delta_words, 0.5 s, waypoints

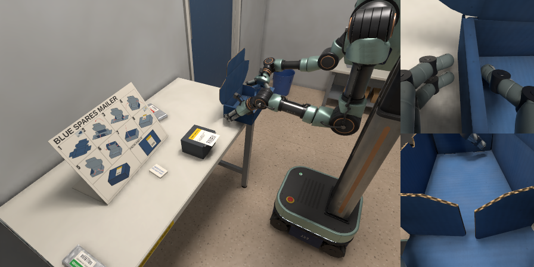R 263 713 1168, -50 34 -79, -84 0 54, 126, tips 0 -87 136, 12 90 137, -12 87 137. L 112 720 1000, -54 67 50, 60 -11 79, 30, tips 0 24 145, 12 -23 147, -12 -23 146. Base. Camera 750, -4 64 76, 100 6 0

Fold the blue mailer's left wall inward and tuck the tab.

R right 0 tipaway 0t500503502i500499500m500496502 L right 18 up 44 near 11 tipnear 1 tipright 2 open 1t500500500i500499500m500499500 B500500500
